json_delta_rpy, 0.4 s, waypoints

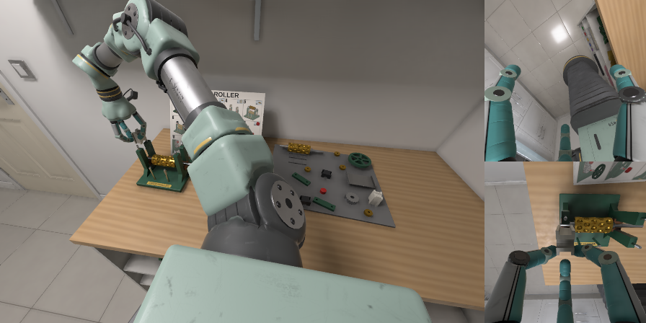R 519 -561 196, 0 -4 -100, -87 50 -2, 20, tips 0 -21 146, 18 10 146, -10 6 142. L 453 12 433, 0 0 -100, 0 -100 0, 142, tips 0 82 147, 71 -41 147, -71 -41 147. Base. Head -80 42. Camera 41 -85 582, 13 -73 -67, -98 -18 0

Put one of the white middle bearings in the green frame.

{"right": {"position": {"x": -0.2, "y": 0.2, "z": -13.1}, "rotation": {"roll": 0.3, "pitch": 0.1, "yaw": -0.3}, "grip": 0.04, "thumb": {"thumb_x": 0.0, "thumb_y": 6.9, "thumb_z": -2.7}, "index": {"index_x": -5.6, "index_y": -8.4, "index_z": -3.5}, "middle": {"middle_x": -0.3, "middle_y": 0.4, "middle_z": 0.0}}, "left": {"position": {"x": -0.3, "y": 0.1, "z": -0.2}}, "base": {"forward": 0.3, "left": -0.1, "turn_left": 0.0}, "head": {"pan": 0.1, "tilt": 0.0}}
